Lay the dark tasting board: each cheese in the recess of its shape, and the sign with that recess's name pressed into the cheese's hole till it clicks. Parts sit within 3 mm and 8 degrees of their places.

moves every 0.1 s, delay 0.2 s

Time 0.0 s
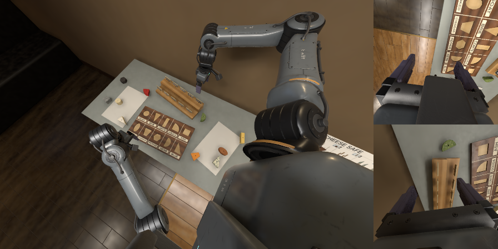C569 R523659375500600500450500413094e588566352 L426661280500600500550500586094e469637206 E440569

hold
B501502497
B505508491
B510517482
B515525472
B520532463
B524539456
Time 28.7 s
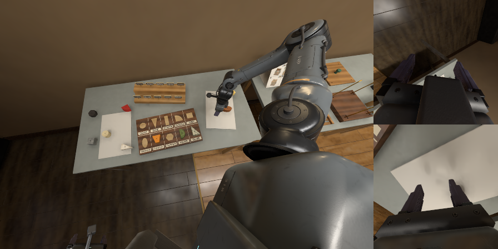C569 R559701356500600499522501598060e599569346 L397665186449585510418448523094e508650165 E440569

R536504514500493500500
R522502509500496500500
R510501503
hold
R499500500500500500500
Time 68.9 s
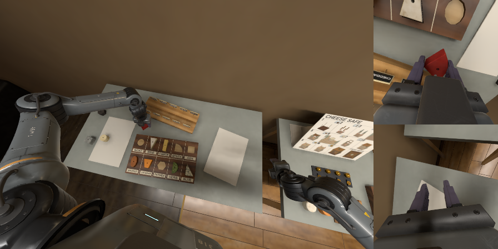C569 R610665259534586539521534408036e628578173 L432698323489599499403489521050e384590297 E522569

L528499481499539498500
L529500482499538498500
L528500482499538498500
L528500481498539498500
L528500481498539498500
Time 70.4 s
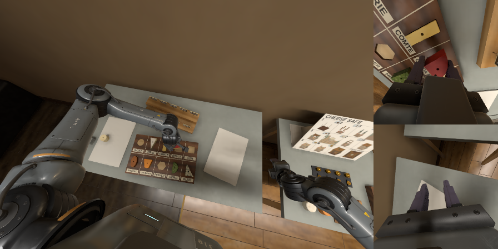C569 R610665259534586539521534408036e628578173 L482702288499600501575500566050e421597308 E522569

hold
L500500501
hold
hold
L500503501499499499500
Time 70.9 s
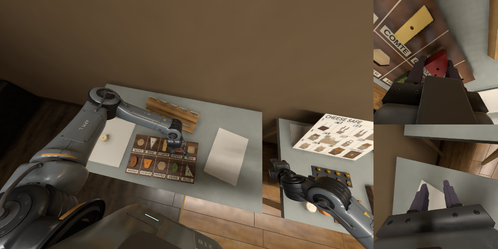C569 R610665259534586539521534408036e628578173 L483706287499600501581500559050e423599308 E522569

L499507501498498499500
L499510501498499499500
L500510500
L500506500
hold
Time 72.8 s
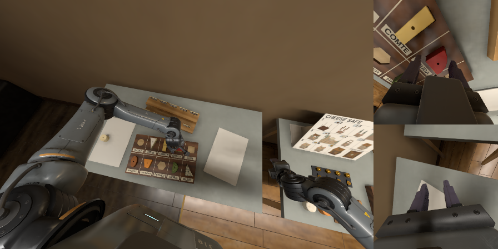C569 R610665259534586539521534408036e628578173 L483703287501600499579500562066e421599308 E522569

L441498521500477501500
L442500519500475500500
L441500517500473500500
L440500515500471500500
L440500513500469500500
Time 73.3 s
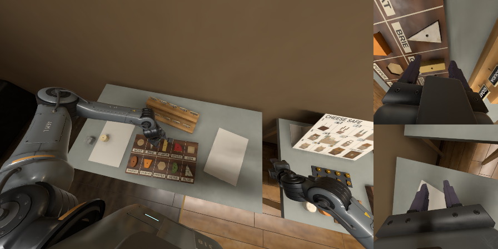C569 R610665259534586539521534408036e628578173 L453701298501600499546500589066e393591302 E522569

L439501511500469501500
L439501509500469501500
L439500507501468500500
L439500505501468500500
L438501502500469500500
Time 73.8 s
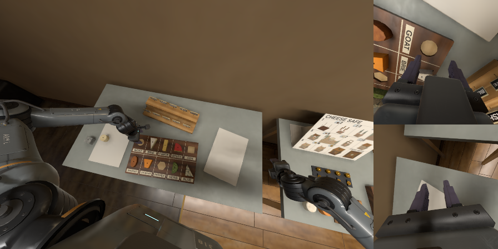C569 R610665259534586539521534408036e628578173 L419701304501600499488501599066e368583286 E522569

L439502502500470500500
L439502502500471500500
L439502501500472501500
L439503501500474501500
L439503500500477500500
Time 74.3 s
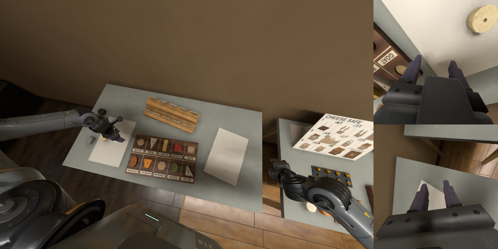C569 R610665259534586539521534408036e628578173 L385701306501600500434500575066e356574270 E522569

L445502500500481500500
L458502501500487500500
L474502500500492500500
L490501500
L498500500
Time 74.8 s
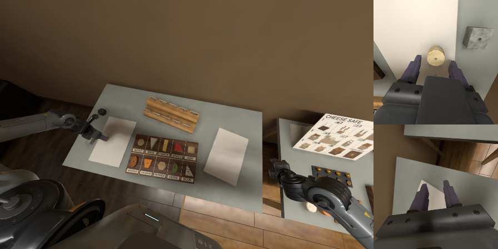C569 R609665259534586539521534408036e628578173 L355703306501600500411501546066e353571264 E522569

hold
hold
L505503498500496500500
L508506496500491500500
L506512497500489501500
L502516499500490501500
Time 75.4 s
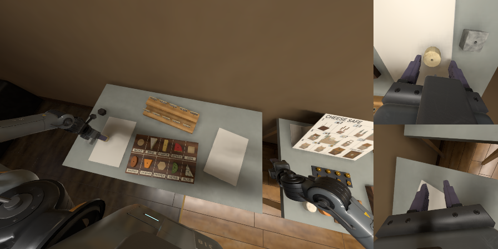C569 R609665259534586539521534408036e628578173 L356704306501600500409501542066e353571264 E522569

L500516500
L500513500
L500508500
hold
hold
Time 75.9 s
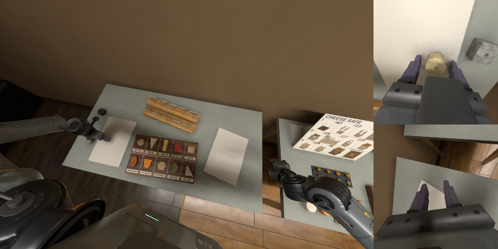C569 R610665259534586539521534408036e628578173 L357711305500600500405500532066e355576268 E522569

hold
L500500500500500500474
hold
hold
hold
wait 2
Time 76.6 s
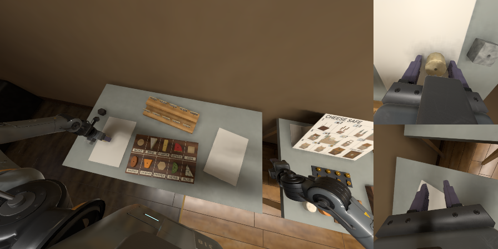C569 R610665259534586539521534408036e628578173 L357711305500600500405500532049e355576268 E522569

L505495500500499500500
L513486499500499500495
L528483499500496500500
L545488497500492500500
L556494496500489499500
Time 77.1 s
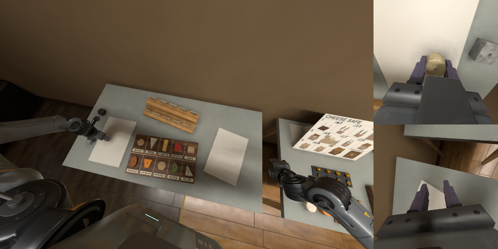C569 R610665259534586539521534408036e628578173 L361707305499600500405499530044e354573266 E522569

L560497496500487499500
L559497496500486500500
L559497495500486500500
L559498493499487500500
L558499492499488500500e518516524
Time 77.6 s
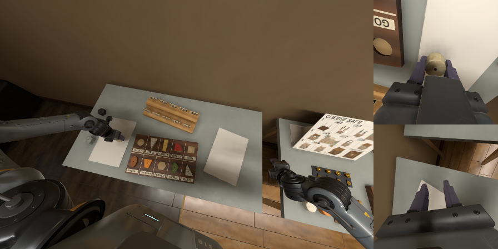C569 R610665259534586539521534408036e628578173 L392704303500600500400500507044e357577272 E522569

L551502493500490500500
L536506494500494500500
L521506494500497499500
L508503498
hold
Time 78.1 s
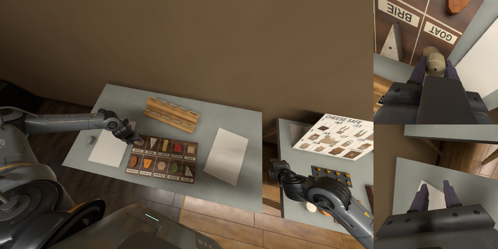C569 R610665259534586539521534408036e628578173 L417705299500600500400500490044e365585281 E522569

hold
hold
L500503500500500501500
L499506500
L500509499
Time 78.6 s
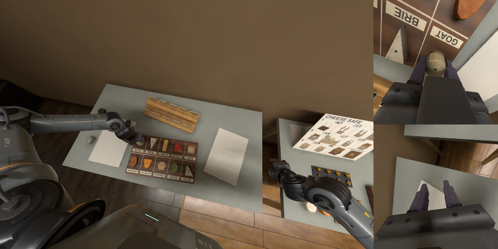C569 R610665259534586539521534408036e628578173 L419706298500600500401500489044e366586282 E522569

L500510499
L500506500
hold
hold
L500501500500500500522
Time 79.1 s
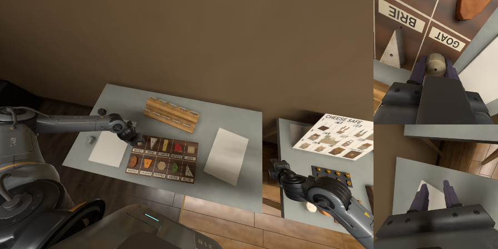C569 R609665259534586539521534408036e628578173 L419710298500600500401500489044e368588283 E522569

hold
hold
hold
hold
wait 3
L500491500
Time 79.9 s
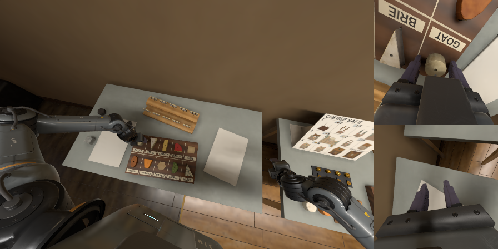C569 R610665259534586539521534408036e628578173 L419710298500600500401500489066e368588283 E522569

L500475500
L486471503500501500500
L463481505500503500500
L445491505500505500500
L439497505500506500500
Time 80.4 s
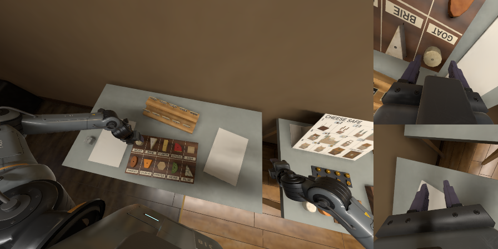C569 R610665259534586539521534408036e628578173 L412700299500600500400500491066e361580277 E522569

L439499505500506500500
L439500504500507500500
L438500503500508500500
L437501501500508500500
L438502501500507500500
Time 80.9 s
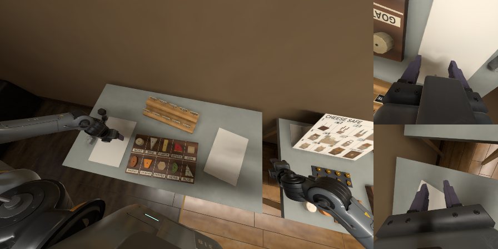C569 R610665259534586539521534408036e628578173 L378700302500600500400500504066e353570264 E522569

L439503501500507500500
L439504501500507500500
L439505500500506500500
L446504500500505500500
L458503501500504501500
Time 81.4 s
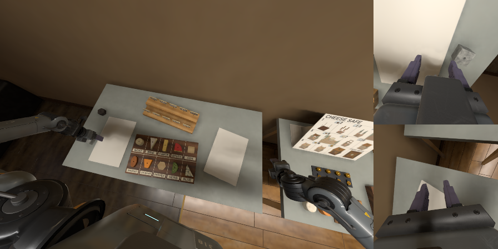C569 R610665259534586539521534408036e628578173 L346701302500600500401500517066e351568261 E522569

L473503501
L489502499500501500500
hold
hold
L500499501
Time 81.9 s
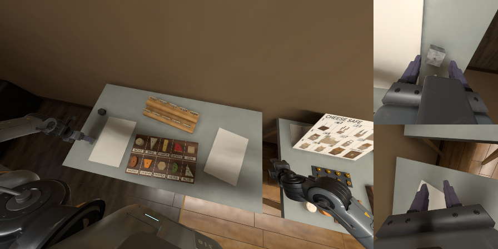C569 R610665259534586539521534408036e628578173 L330703302500600499402500522066e352571263 E522569

L500503501500502500500
L501511500500507500500
L503516499500510500500
L502518498500510500500
L500517499501507500500
L500515500
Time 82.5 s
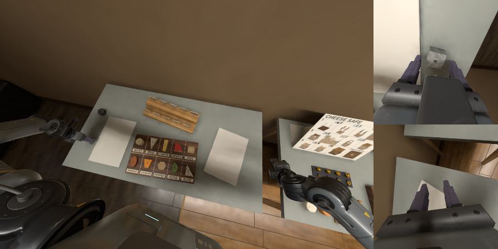C569 R610665259534586539521534408036e628578173 L331708302500600500405501532066e354576266 E522569

L500510500500501500500
L500505500
hold
hold
hold
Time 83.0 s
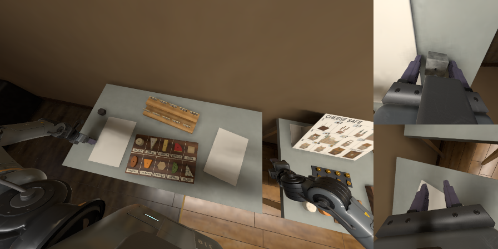C569 R610665259534586539521534408036e628578173 L331713302501600500407501537066e355579268 E522569

L500500500500500500474
hold
hold
hold
hold
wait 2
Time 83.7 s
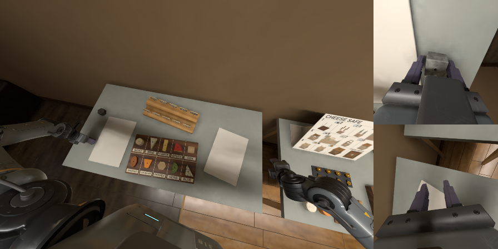C569 R610665259534586539521534408036e628578173 L331713302500600500407500537044e355579268 E522569

hold
L505494500500500500496
L512483500
L525477501500499500500
L543478501
L556482501500498500500
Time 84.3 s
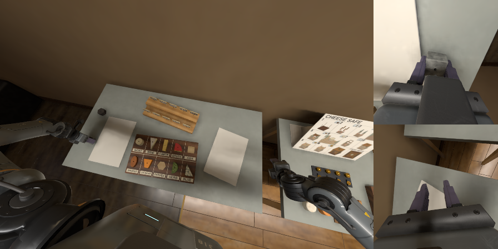C569 R610665259534586539521534408036e628578173 L335708302500600500407500537043e353573265 E522569

L559485502
L558486502499498500500
L558487502499498500500
L559490502500498500500
L560492502500498499500
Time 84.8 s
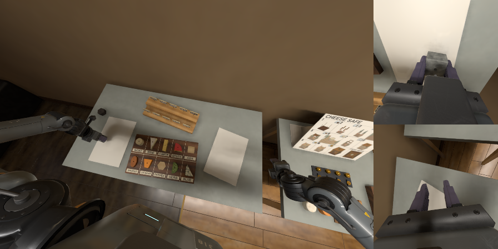C569 R609665259534586539521534408036e628578173 L365699303500600500406500533043e352568262 E522569

L560495502500498499500
L560497502500497500500
L561499502500497500500
L560500501500498500500e519521528
L560500499499498500500
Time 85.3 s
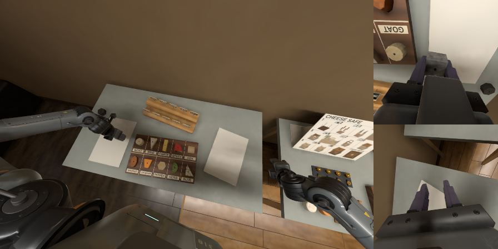C569 R609665259534586539521534408036e628578173 L395696303500600500405500530043e355574269 E522569

L560499498499497500500
L560500496500497500500
L560500494500498500500
L560500493500498500500
L559500491500497500500
